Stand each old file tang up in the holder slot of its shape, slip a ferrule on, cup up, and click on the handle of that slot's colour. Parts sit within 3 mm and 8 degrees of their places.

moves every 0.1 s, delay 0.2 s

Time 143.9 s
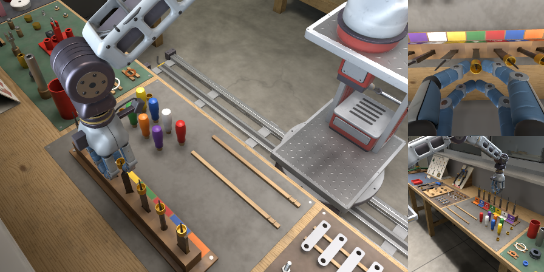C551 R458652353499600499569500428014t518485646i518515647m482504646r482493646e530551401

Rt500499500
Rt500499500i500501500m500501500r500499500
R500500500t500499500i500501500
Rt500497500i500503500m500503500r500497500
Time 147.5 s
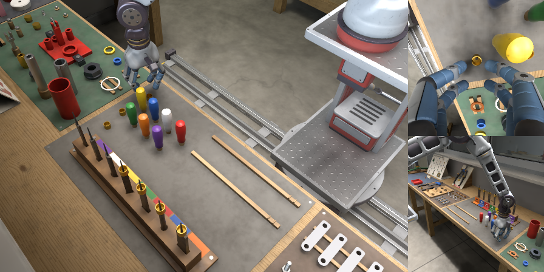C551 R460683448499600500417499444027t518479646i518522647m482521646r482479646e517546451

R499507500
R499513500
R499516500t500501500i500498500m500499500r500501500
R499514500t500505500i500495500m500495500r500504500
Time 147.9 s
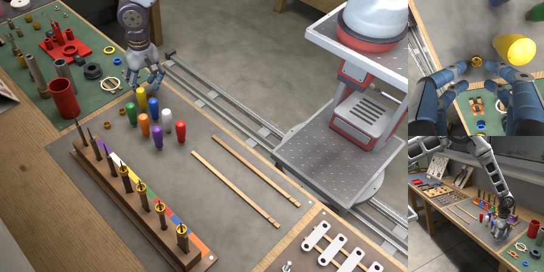C551 R460685448499600500417499444027t518479646i518522647m482521646r482479646e516547451

R500508500i500495500
R500503500t500505500i500495500m500495500r500504500
R500501500t500505500i500495500m500495500r500504500
Rt500505500i500495500m500495500r500504500
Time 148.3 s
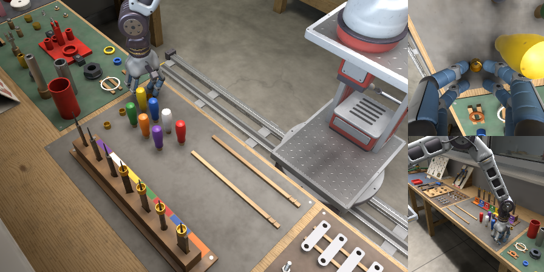C551 R460690448499600500417499444018t518483646i518517647m482517647r482482646e514552451

Rt500499500i500500499m500495500r500504500
Ri500500499m500495500r500504500
Rm500495500r500504500
Rm500495500r500504500
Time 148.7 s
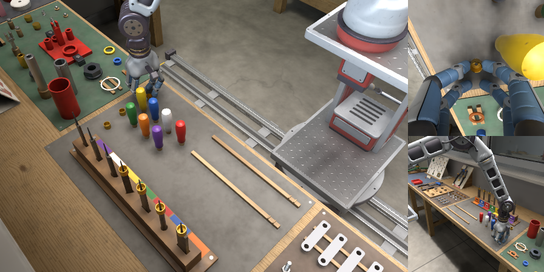C551 R459690448499600500417499444015t518485647i518517647m482512647r482486646e514552451

Rm500495500r500504500
Rr500505500
Rr500505500
Rt500503499i500496499m500496498r500503499
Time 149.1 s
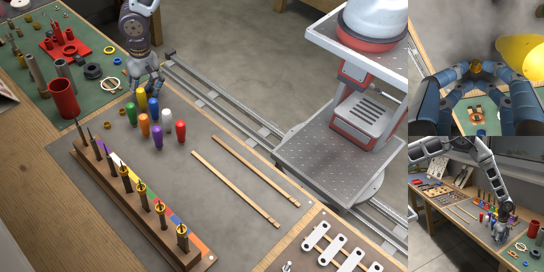C551 R459690448499600500417499444017t518483647i518517647m482506647r482491646e514552451

Rt500509497i500488496m500488494r500510495
Rt500514495i500481493m500481490r500517491
Rt500514494i500480491m500480489r500519490
Rt500514494m500480489
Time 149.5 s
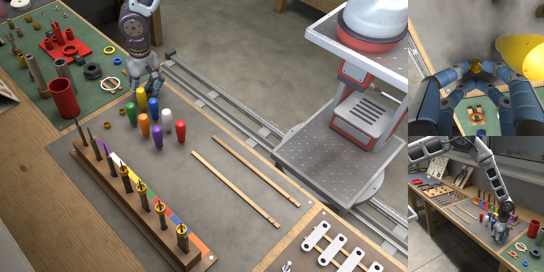C551 R459690448499600500417499444014t518485646i518515646m482505647r482493647e514552451

hold
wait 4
R500494500
R499485499499498500500
R496470496499493500500
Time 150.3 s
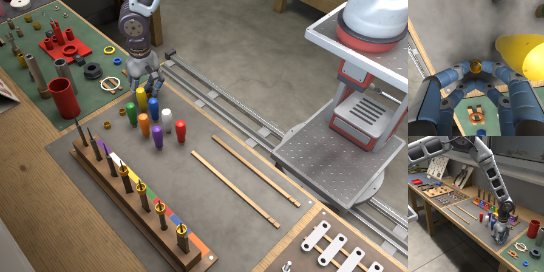C551 R459690448499600500417499444012t518486646i518515646m482504646r482493646e514552451

R492457493500487500500
R488447487501480500500
R484444480500475500500
R481446471500472499500
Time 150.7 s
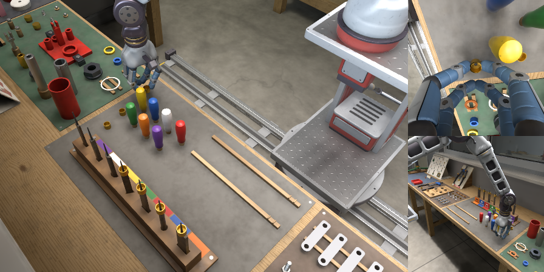C551 R458678446499600499423499436012t518486646i518515646m482504646r482493646e518544450

R480450464500469499500
R482457456500467500500
R485462450500466500500
R489469443500465500500
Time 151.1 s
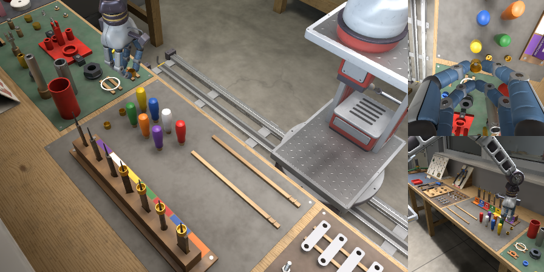C551 R450653432500600500461500408012t518486646i518515646m482504646r482493646e525534442

R494475440500465500500
R499482437500466500500
R503488436499468500500
R506495435499469500500
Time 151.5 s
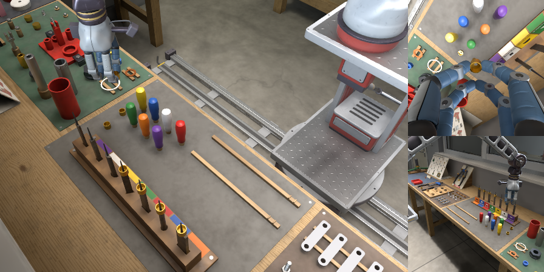C551 R446640407500600500513500401012t518486646i518515646m482504646r482493646e527535429

R507501435500471500500
R504508439500475501500
R499513446499480500500
R496513462499487500500
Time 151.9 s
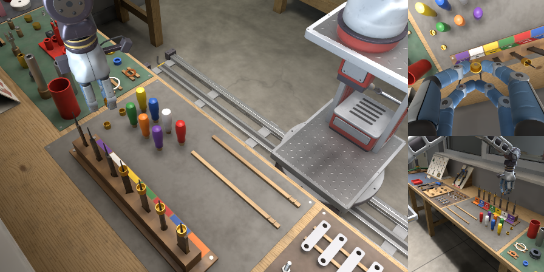C551 R448638382500600500551500414012t518486646i518515646m482504646r482493646e528540418

R495510478500492500500
R496504491
R498503497
R500500500499500501500
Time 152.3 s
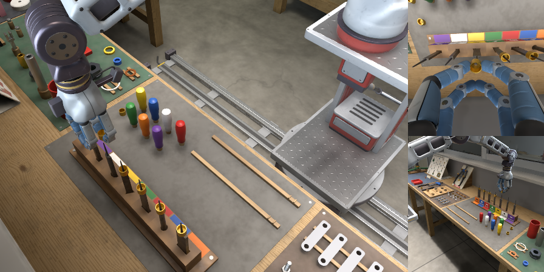C551 R447642365500600500569500427012t518486646i518515646m482504646r482493646e526551408

hold
hold
R500501500
R500504501
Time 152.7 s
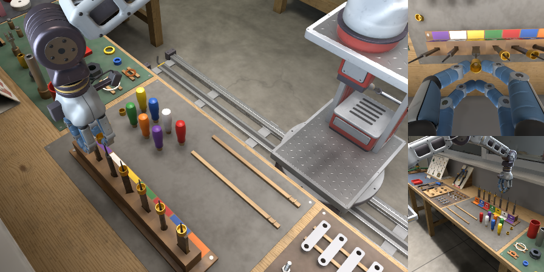C551 R447643364499600499569500428012t518486646i518515646m482504646r482493646e526552408

R501506501
R501507500
R500506500
R500506500
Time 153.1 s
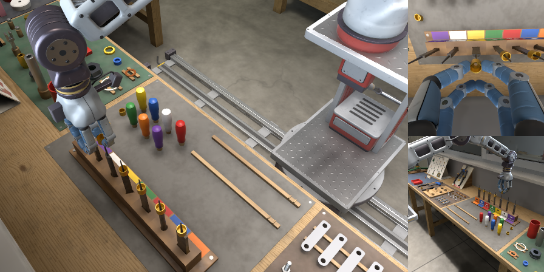C551 R447645365499600499569500428012t518486646i518515646m482504646r482493646e525552408

hold
R500502500
hold
hold
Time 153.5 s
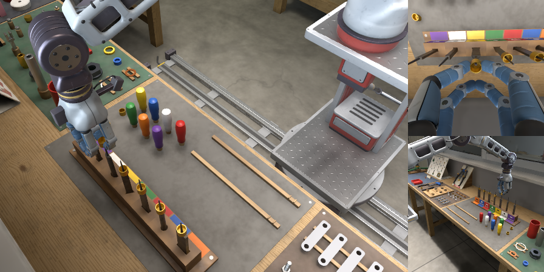C551 R447647364499600499569500428012t518486646i518515646m482504646r482493646e525553408

R500505500
R500511500
R501518500
R501521500t500510496i500485494m500485493r500514493
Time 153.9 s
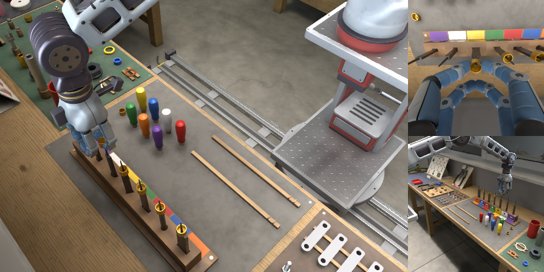C551 R447648364499600499569500428012t518486646i518515646m482504646r482493646e525553408

R500518500t500503499i500495498m500495498r500505498
R500510500t500499500i500501500m500501500r500499500
R500503500
hold
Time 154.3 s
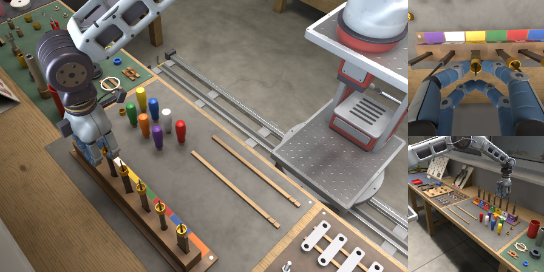C551 R447656365499600499569500428014t518485647i518515646m482505647r482493646e523558407

Rt500499500i500501500m500500499r500499500
Rt500497500i500503500m500502500r500498500
Rt500493500i500507500m500508500r500492500
Rt500492500i500508500m500514500r500487500
Rt500495500i500505500m500514500
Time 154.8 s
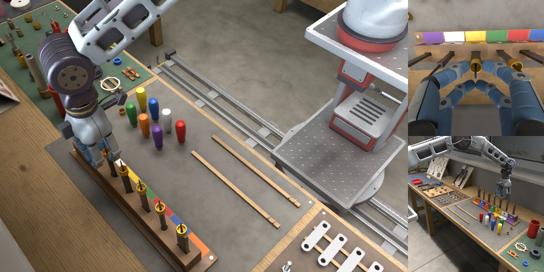C551 R447657364499600499569500428019t518483647i518518646m482506646r482491647e524558407

Rt500499500i500501500
Rt500502500i500499500
R500495500i500498500
R499488501
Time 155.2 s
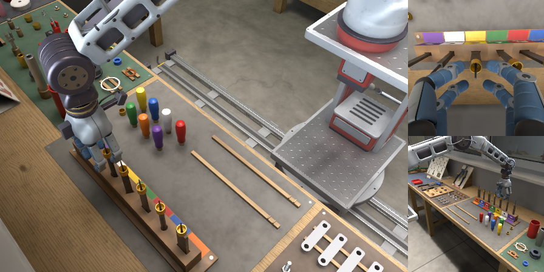C551 R447657364499600499569500428032t518476647i518524646m482520646r482479647e524558407

R499477505500502500500
R498470513500504499500t500501500i500499500m500499500r500501500
R496473528500508499500
R494484542500512500500
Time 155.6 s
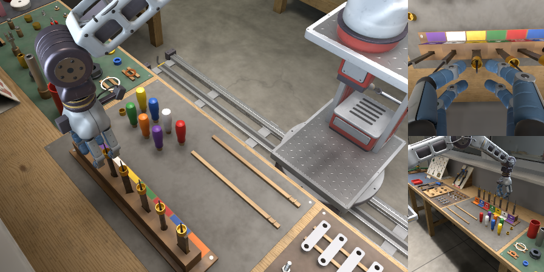C551 R447651365499600499569500427028t518478647i518522646m482522646r482478647e524555408

R494498552500515500500
R494509556500518500500
R493520556500520500500
R494525554500521500500
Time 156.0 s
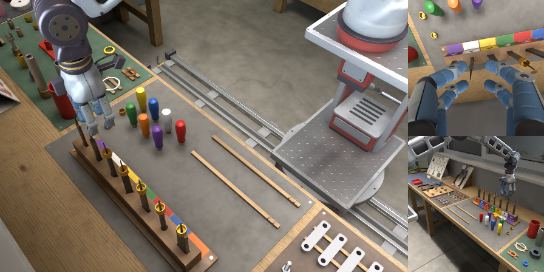C551 R445644382499600499556500417027t518478647i518522646m482521646r482479647e524545417

R494532551501522499500
R495535549501521500500
R496539545500520500500
R497541542500519500500
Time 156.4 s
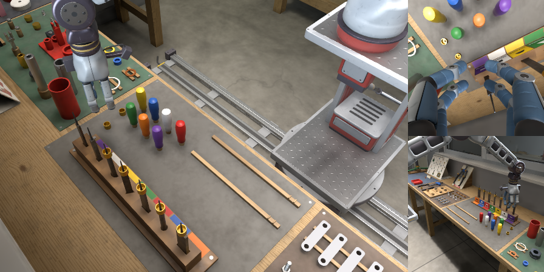C551 R442654405499600499527499404027t518478647i518522646m482521646r482479647e520546429

R497544536500517500500
R498543530500514500500
R499534520500509500500
R499522511501505500500
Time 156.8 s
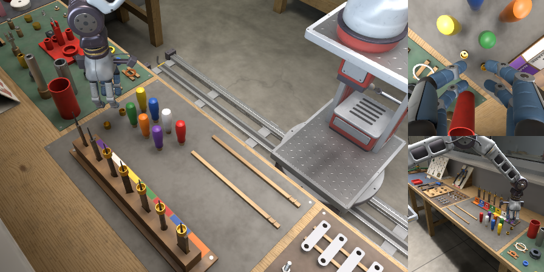C551 R440672423499600499499499400027t518478647i518522646m482521646r482479647e514554438

R499509505
R500503501500501501500
hold
R500500499500500500500
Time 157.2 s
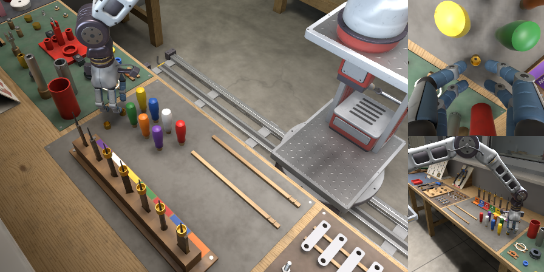C551 R439683430500600500489500401027t518478647i518522646m482521646r482479647e511561440

hold
hold
R499503500
R499508500
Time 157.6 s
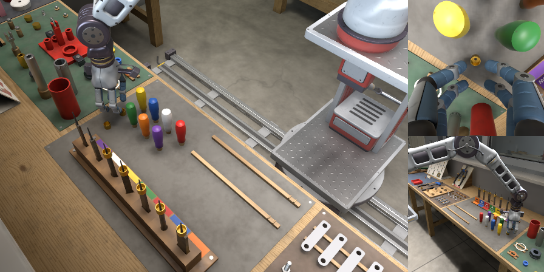C551 R440683429499600500489500401027t518478647i518522646m482521646r482479647e511561440

R500514501
R500517501t500502500i500499500m500499500r500502500
R500514500t500505500i500495500m500496500r500505500
R500508500t500505500m500496500r500505500
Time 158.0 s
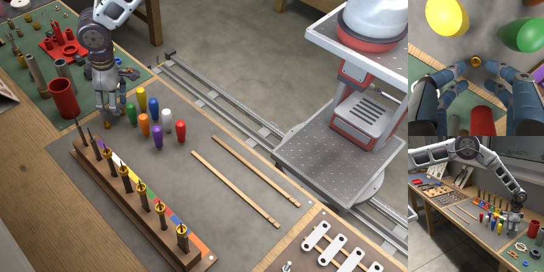C551 R439686429499600500489500401027t518478647i518522646m482521646r482479647e511563440

R500503500t500505500i500495500m500496500r500505500
Rt500505500i500495500m500496500r500505500
Rt500505500i500495500m500496500r500505500
Rt500499500i500501500m500496500r500505500
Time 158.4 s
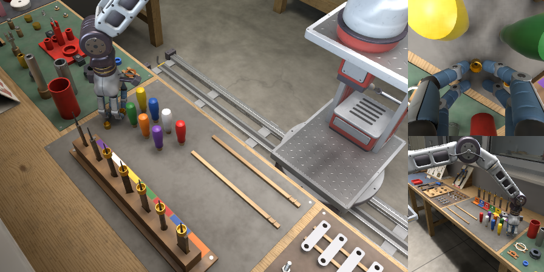C551 R439690430499600500489500401016t518484647i518517647m482517646r482484647e510567440

Ri500500499m500495500r500505500
Rt500499499r500505500
Rm500495501r500506500
Rm500495500r500505500
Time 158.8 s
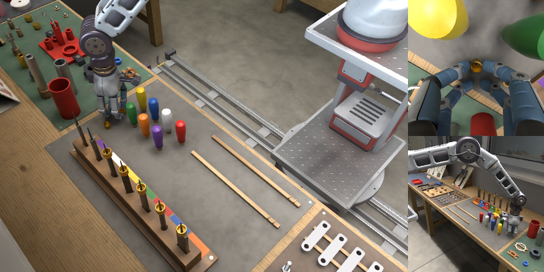C551 R439690430499600500489500401017t518484647i518517647m482513646r482489647e510567440

Rm500495500
Rt500503499i500496499m500495498r500505498
Rt500509497i500488496m500488494r500512494
Rt500513495i500481493m500482490r500519490
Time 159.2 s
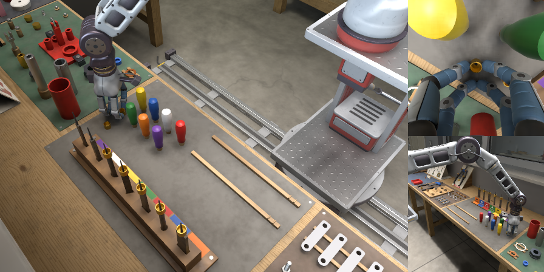C551 R439690430499600500489500401017t518484647i518517646m482508647r482494647e510567440

Rt500513495i500481492m500481490r500520489
Rt500513494i500481492m500481490
hold
hold
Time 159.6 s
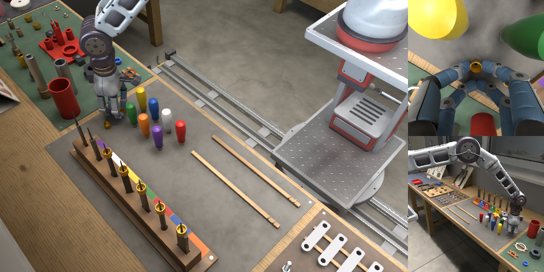C551 R439690430499600500489500401013t518486646i518515646m482506646r482496646e510567440

R500494499500499500500t500513495
R500486496500497500500
R500471487500493500500
R501459477500488500500
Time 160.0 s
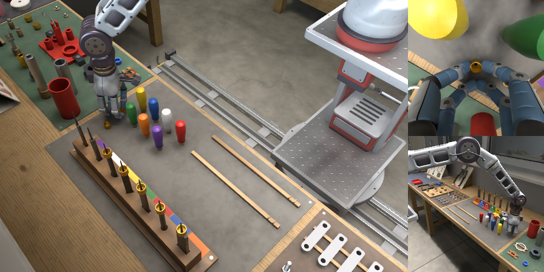C551 R439689429499600500490500401012t518486646i518515646m482506646r482496646e510566440

R501451466500482500500
R501451458500477500500
R501452452500474500500
R501454449500473500500
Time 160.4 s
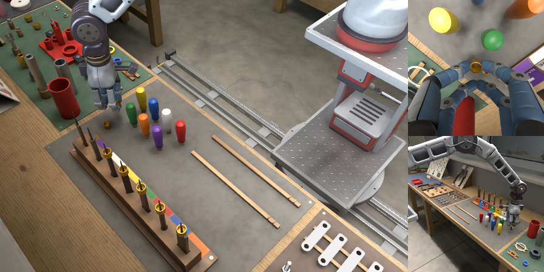C551 R440673420499600499507500400013t518486646i518515646m482506646r482496646e514555436

R499458446500473499500
R497461445500474499500
R494469446500478500500
R492478451500482500500
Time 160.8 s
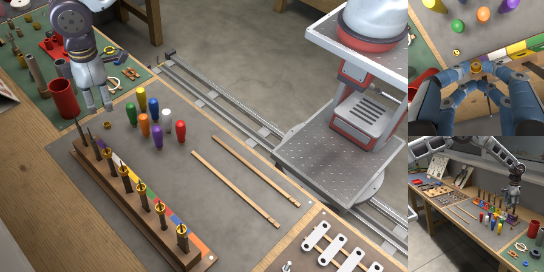C551 R440651395499600500550500413013t518486646i518515646m482506646r482496646e521549422

R491490464500488500500
R493496479500494500500
R496499491
hold
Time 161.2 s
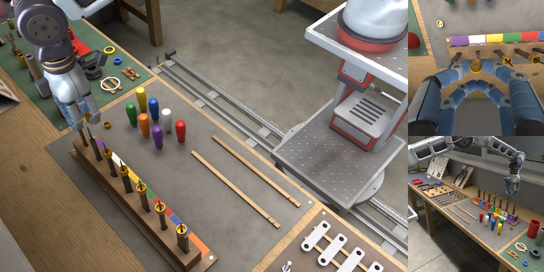C551 R437643378499600500568500427013t518486646i518515646m482506646r482496646e520556415

hold
hold
R500503500
R499505500
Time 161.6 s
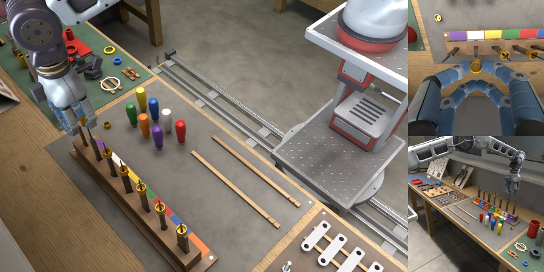C551 R436643376499600500569500428013t518486646i518515646m482506646r482496646e520559413

R499507500
R500508500
R500508500
R500506500
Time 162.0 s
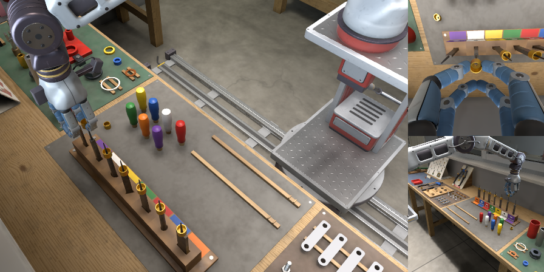C551 R436645376500600500569500428013t518486646i518515646m482506646r482496646e519560413

R500503500
hold
hold
R500505500
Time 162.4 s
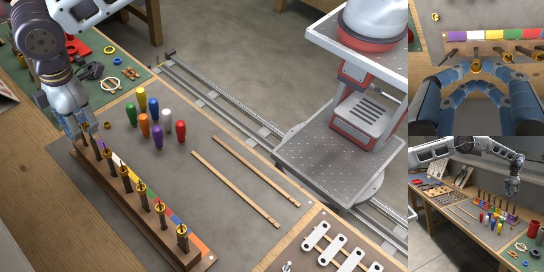C551 R436647375499600500569500428013t518486646i518515646m482506646r482496646e519561413

R500511500
R501518500
R501521501t500510496i500486495m500486493r500515493
R500517500t500503499i500495499m500495498r500505498
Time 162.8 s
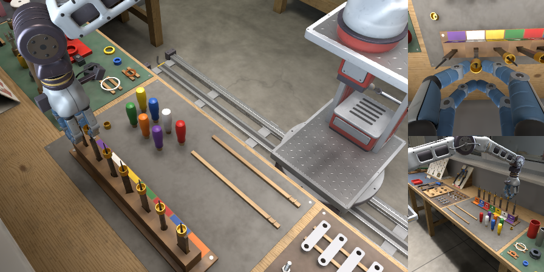C551 R436650375499600500569500428013t518486646i518515646m482506646r482496646e519562413

R500510500t500499500i500501500m500501500r500499500
hold
Rt500499500
Ri500501500m500500499r500499500
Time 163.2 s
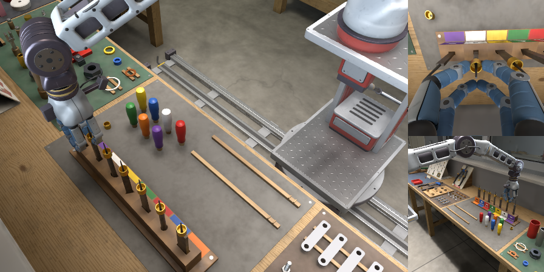C551 R436657376500600500569500428016t518484647i518516647m482508647r482494647e518565413

Rt500497500i500503500m500502500r500498500
Rt500493500i500507500m500508500r500492500
Rt500492500i500508500m500513501r500487500
Rt500495500i500505500m500512500r500486500
Rt500499500i500501500
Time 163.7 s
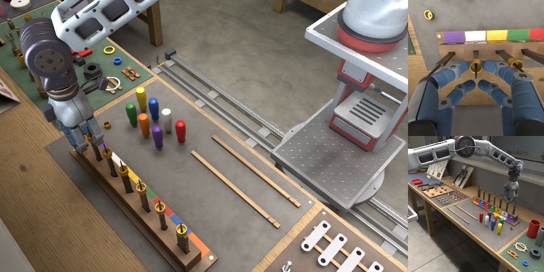C551 R436657376499600500569500428026t518479647i518521646m482513646r482489647e518566413

R500499500t500502500i500499500
R500494500i500498500
R500488501t500501500
R503480503499500501500
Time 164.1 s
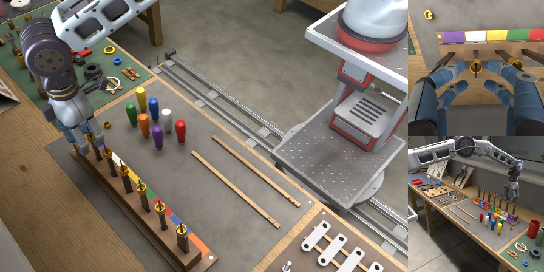C551 R436656376500600500569500428030t518477647i518524646m482522646r482478647e518565413

R507475507t500501500i500499500m500499500r500501500
R513480514498500502500t500503499i500496499m500496499r500505499
R517494521497500503500t500501500i500499500m500499500r500501500
R519507531496500504500
